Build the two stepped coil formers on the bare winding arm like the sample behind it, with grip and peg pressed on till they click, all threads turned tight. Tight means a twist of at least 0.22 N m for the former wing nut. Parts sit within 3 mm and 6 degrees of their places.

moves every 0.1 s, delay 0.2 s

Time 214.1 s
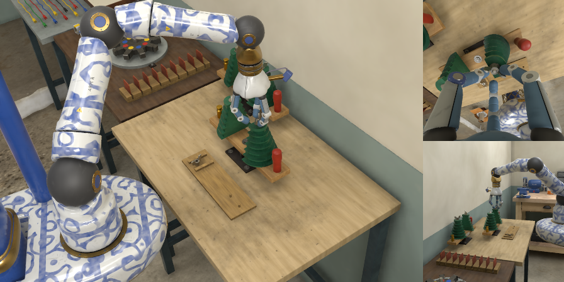C542 R507713507500600500450500414024t500483646i522509648m484510647e427638502

Rt500496501i488500497
Rt500495502i487500497
R503501498500503500500i486500497
R503501499500516500500t500495502i485500496
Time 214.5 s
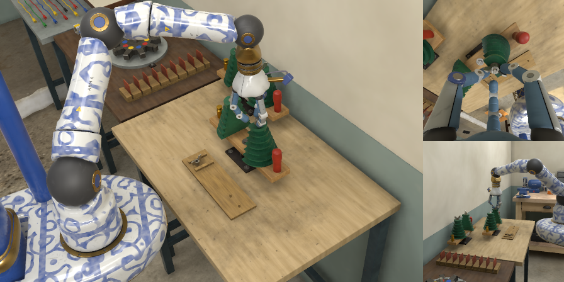C542 R506713507500600500444500417025t500483646i523509648m484510647e427639502

R503501501501527501500t500495502i484501496
R503501500501520501500i483501495
hold
R502501498500503500500t500495502i481501494
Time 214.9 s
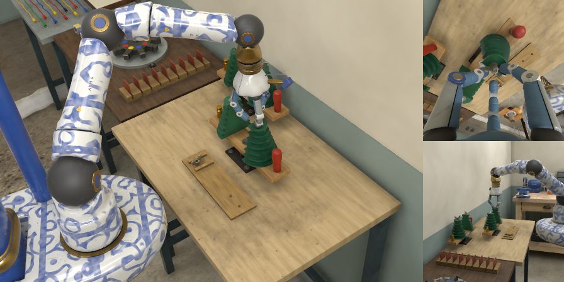C542 R507713508500600500425500434025t500482646i522509648m484510647e426641504

Ri480501494
Rt500494501i479501493
R503501498500498501500t500494501i478501493
R502501496500482501500i477501492
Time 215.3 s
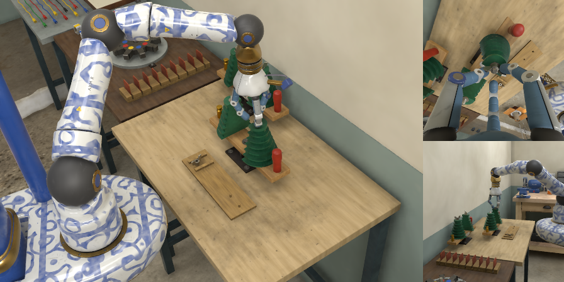C542 R507713508501600500424500435025t500482647i522509648m484510647e426641504

R502499495500468500500i477501492e503491492
R501499497500475500500i479501492
Ri482500492
Ri485500493
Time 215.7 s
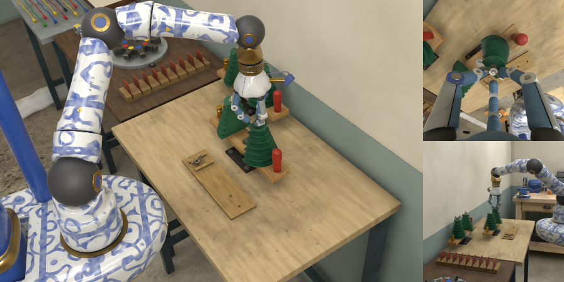C542 R507713506501600500449500414022t500479647i513510646m484510647e427638502

hold
R499497500t500498501i486499493
R499487500500500501500i487499493
R497477501500497500500t500499501i488498493
R493472502500484500500t500501500
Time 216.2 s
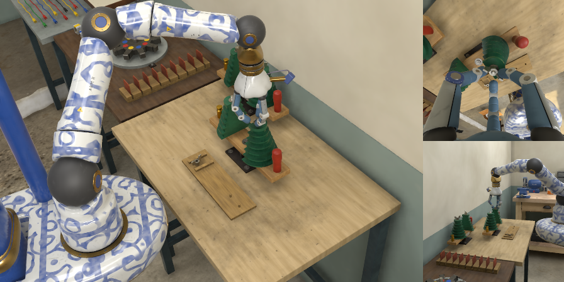C542 R507713506500600500450500413023t500478647i513511646m484510647e427638502

R488474503500471500500t500504500i498497499m501499500
R487483503500464500500t500504499i510499505
R487492503499462501500i512500506
R487498503499462501500t500502499e493489488
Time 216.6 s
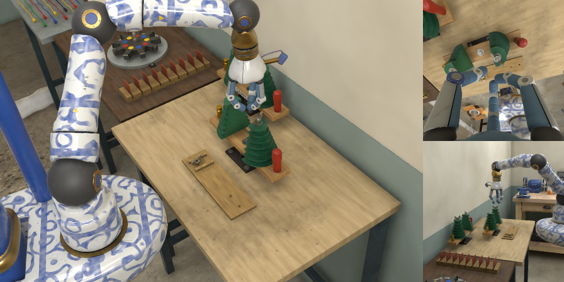C542 R504702507501600500479500402017t500479648i505509642m484509647e424632497

R487501503500461500500e492489488
R486506502500461500500
R486510503500461500500i501500500
R487514503500460500500
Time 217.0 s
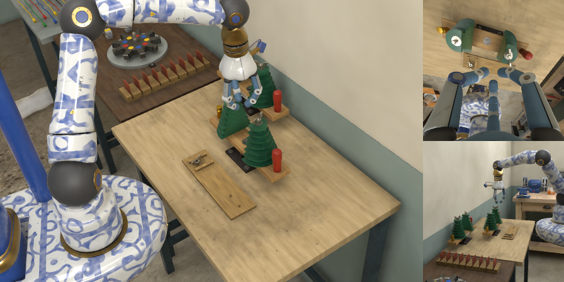C542 R498701509500600500536500407020t500482647i514509647m485509647e421626491

R486517503500460500500
R486518503500461500500
R487518503499461500500e500496493
R487518502499461500500e500497495
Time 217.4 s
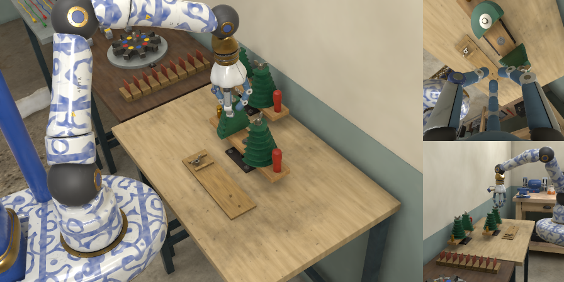C542 R492709510500600500586500450020t500482647i515509647m485509647e419621484

R486518503500461500500e501496494
R486518503500461500500e502496493
R487518503500461500500e503497494
R487518503500461501500e504498495
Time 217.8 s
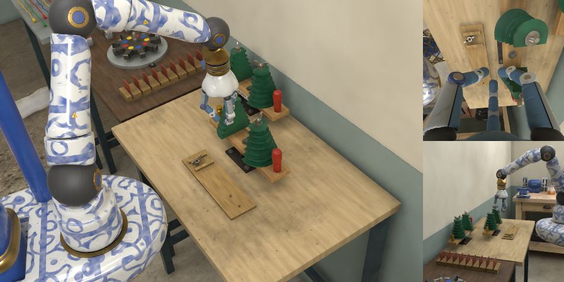C542 R486718512500600500600500507020t500482647i515509647m485509647e419619481

R486518502500461500500e504499496
R486518503500461500500e503499497
R486518503500461500500e504499499
R487519503500460500500
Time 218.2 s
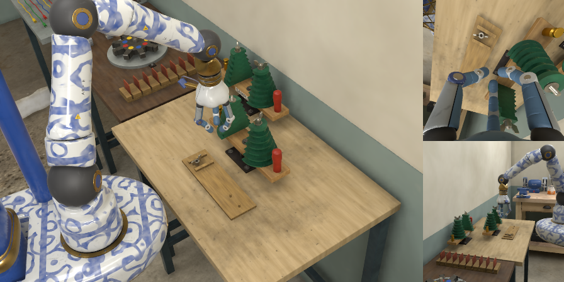C542 R480726513500600500579500561020t500482647i515509647m485509647e421619480

R487518503500461500500
R486518503500461500500
R486518503500461500500
R486518503500461500500
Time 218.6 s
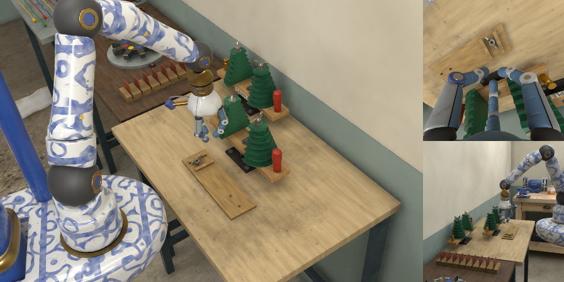C542 R475733515500600500538500593020t500482647i515509647m485509647e423619479

R487517503500462500500
R489515502500468500500e504503504
R491512502500475500500e502503504
R495506501500486500500
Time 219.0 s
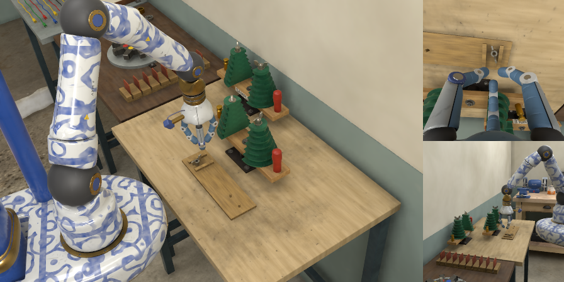C542 R469741516500600500481500598020t500482647i515509647m485509647e426620480

hold
hold
hold
R500500500
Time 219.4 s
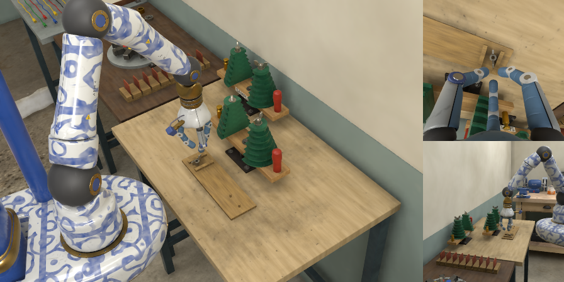C542 R467743517500600500464500593020t500482647i515509647m485509647e426620481

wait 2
R500506499500499500500
R499513498
R500518499
R500520499t500503500i498498500m503499500
R500515499t500505500i496497500m504498500
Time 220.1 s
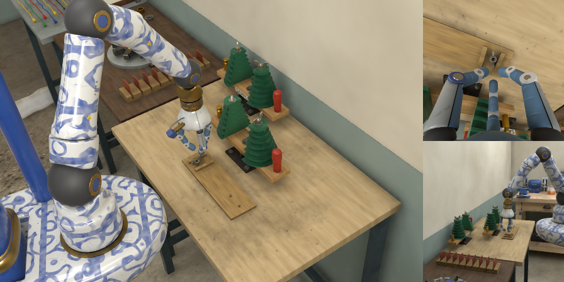C542 R467747516500600500464500593020t500482647i515509647m485509647e428622483

R499509499t500505500m505497500
Rt500505500i495498500m505497500
R500501500t500505500i495498500m505497500
Rt500505500i495498500m505497500
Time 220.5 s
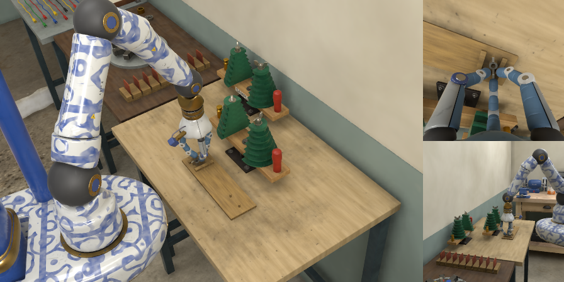C542 R467752516500600500464500593012t500486647i512507647m488507647e430624485

Rt500505500i495497500m505497500
Rt500502499i497498498m503498498
Rt500506496i492495494m508495494
Rt500510494i487492491m513493491
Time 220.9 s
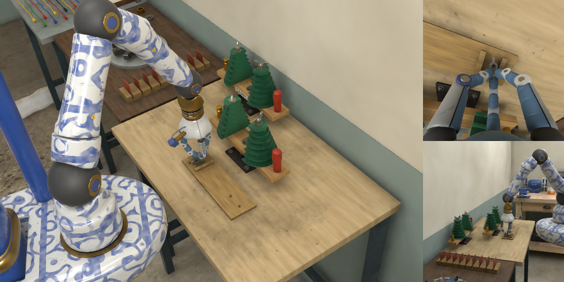C542 R467752516500600500464500593004t500491648i509505648m492505648e430624485

Rt500509495i489493493m512494493
Rt500507496i491495495m509495495
hold
R500498500500499500500
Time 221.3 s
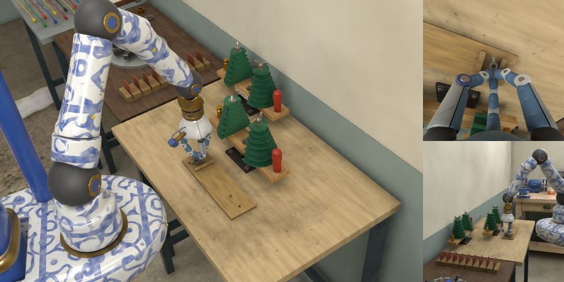C542 R467753516500600500464500593001t500492646i508505646m493504646e430625485

R501489500500498500500
R503479501500494500500
R507471505500483500500
R511467509500472500500
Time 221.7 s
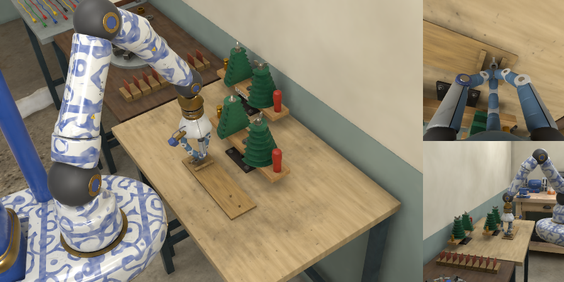C542 R467751516500600500462500593001t500491646i508505646m493504646e430624484

R513465511500466500500i491494494m509495494e501492486
R514465511500463500500t500508495i490493493m511494493e502494488
R514466511500463500500t500510495i488492492m512493492e504496489
R514467511499463500500
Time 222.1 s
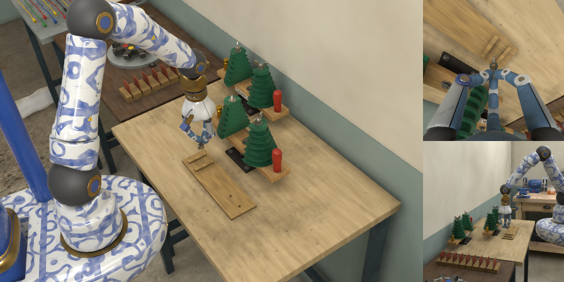C542 R471737519500600500431500573001t500491646i508505646m493504646e429619478

R515467511500463500500
R514467511500463500500
R514468511500462500500
R514469511500462499500
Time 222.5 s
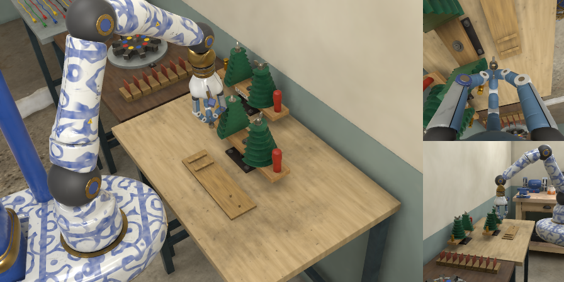C542 R479721524500600500402500518001t500492646i508505646m493504646e432618472

R515470511500463500500
R514472510500465500500
R511478508500471500500
R508485506500479500500e503502503
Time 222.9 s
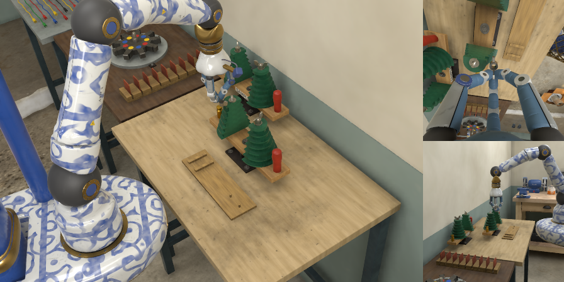C542 R485707529500600500407500463001t500492646i508505646m493504646e435618471

R504492503500489500500
Rt500508496i490493494m510495495
Rt500507496i492494495m508496496
hold
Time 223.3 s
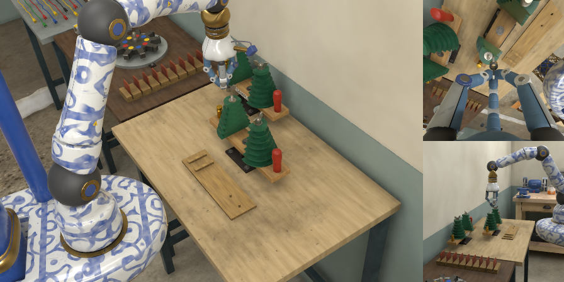C542 R488702531500600499420499440001t500492646i508505646m493504646e436619472

hold
hold
hold
R501507504500500498500
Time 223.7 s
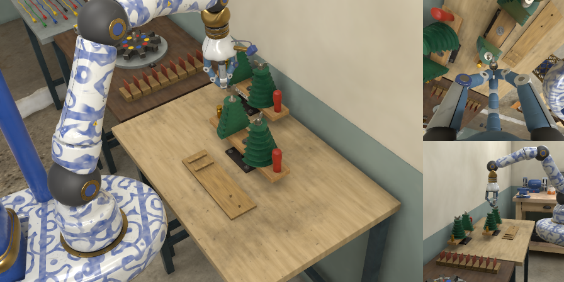C542 R488702531500600500420500440001t500491646i508505646m493504646e436619472

R502515508500499496500
R502515507500499496500
R501512504500500497500
R500509502
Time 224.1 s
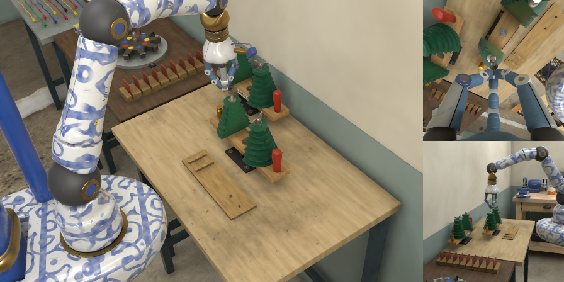C542 R489706533503600499420502440001t500491646i508505646m493504646e437620474

R500508501
R500507500
R500507499
hold
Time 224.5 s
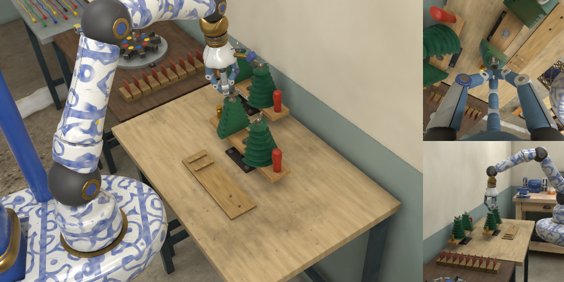C542 R489710534505600499420504440001t500491646i508505646m493504646e437621475

R500501500
Rt500508496i491493494m509495494
Rt500507496i492494495m508496495
R500500500500502500500t500509496i490492494m510495494
R501500502500515500500t500507496i492494495m508496495
R503501504500530500500m508496496
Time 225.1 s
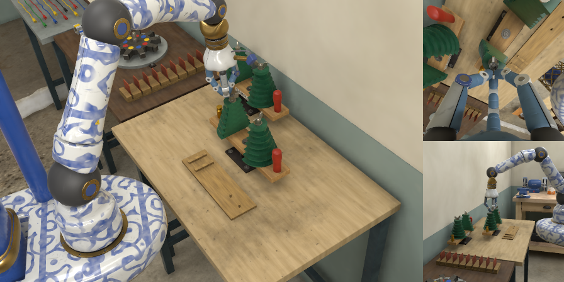C542 R489711534505600499420504440001t500491646i508504646m493504646e437621476

R505501506500543500500t500508496i491493494m508495495
R507501506500551500500i489492493m509493494
R508501505500555500500t500509495i488491492m511492493e498511517
R510501503500557500500t500510495e498511517
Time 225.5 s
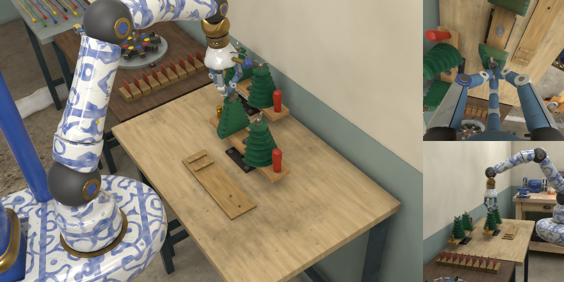C542 R490711535505600497403504476001t500492646i508505646m494505646e437623479

R510501501500557500500e500510514
R510501499500557500500e502509511
R509501497500556500500e501507509
R509501495501556500500e500505507
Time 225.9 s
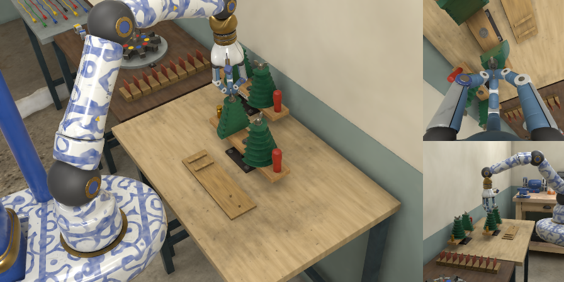C542 R494711537501600494424504565001t500492646i508504646m494504646e437628486

R507501493502556500500e497502504
R506500491502556499500
R504500490501557499500
R501500490501557498500
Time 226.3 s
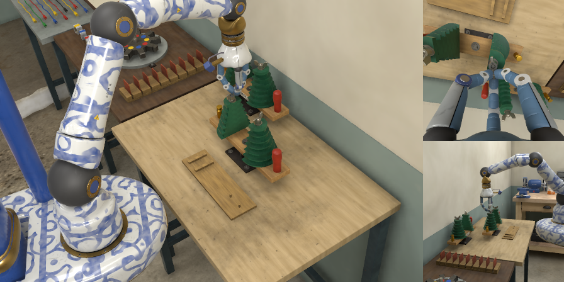C542 R497711535497600497487503599001t500492646i508504646m494504646e437629488

R499500490501556498500
R497499491500556498500e484498504
R496499492500557499500e483500507
R494500493500556500500e485500506
